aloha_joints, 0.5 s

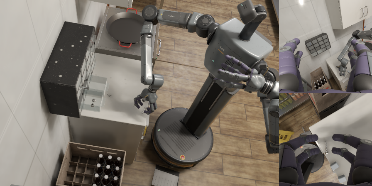R joints 65 66 -101 115 -132 51 -42, 492 -193 925, 33 9 -94, 29 -96 1, 37, tips 22 -28 156, 22 28 156, -22 27 156, -22 -27 156. L joints 25 50 19 133 -65 66 -122, 406 108 1633, 38 -92 -7, -88 -33 -34, 151, tips 22 88 176, 22 -88 176, -22 -88 176, -22 88 176. Torso joints 850. Camera 1226 370 2448, -43 -37 -82, -78 62 13
[0.438, 0.866, 0.336, 2.321, -1.141, 1.147, -2.131, 1.00, 0.022, 0.088, 0.176, 0.022, -0.088, 0.176, -0.022, -0.088, 0.176, -0.022, 0.088, 0.176, 1.139, 1.147, -1.757, 2.002, -2.296, 0.888, -0.739, 0.24, 0.022, -0.028, 0.156, 0.022, 0.028, 0.156, -0.022, 0.027, 0.156, -0.022, -0.027, 0.156, 0.850]

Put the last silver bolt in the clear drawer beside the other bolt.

[0.438, 0.866, 0.335, 2.321, -1.141, 1.147, -2.131, 1.00, 0.022, 0.088, 0.176, 0.022, -0.088, 0.176, -0.022, -0.088, 0.176, -0.022, 0.088, 0.176, 1.109, 1.135, -1.782, 1.963, -2.273, 0.842, -0.822, 0.24, 0.022, -0.028, 0.156, 0.022, 0.028, 0.156, -0.022, 0.028, 0.156, -0.022, -0.028, 0.156, 0.850]
